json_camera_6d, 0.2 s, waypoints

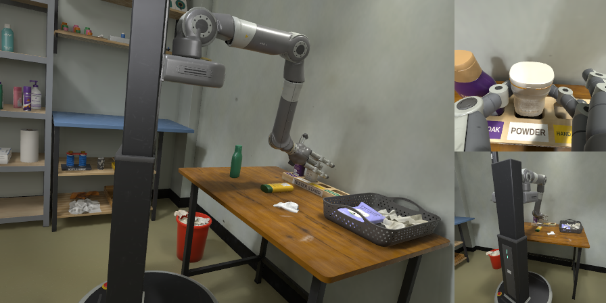R 426 67 1523, 70 44 56, 51 23 -83, 48, tips 0 -37 175, 30 95 177, 0 35 177, -30 96 176. Base. Camera 1162, 13 -97 -19
{"arm": {"position": [0.426, 0.067, 1.523], "rotation": [0.493, -0.867, 0.066, 0.514, 0.230, -0.826], "gripper": 0.048, "thumb": [0.000, -0.037, 0.175], "index": [0.030, 0.095, 0.177], "middle": [0.000, 0.035, 0.177], "ring": [-0.030, 0.096, 0.176]}, "base": [0.000, 0.000, 0.000]}

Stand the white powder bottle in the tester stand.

{"arm": {"position": [0.426, 0.072, 1.525], "rotation": [0.493, -0.868, 0.066, 0.515, 0.230, -0.826], "gripper": 0.033, "thumb": [0.000, -0.017, 0.170], "index": [0.030, 0.094, 0.177], "middle": [0.000, 0.005, 0.168], "ring": [-0.030, 0.096, 0.176]}, "base": [0.000, 0.000, 0.000]}
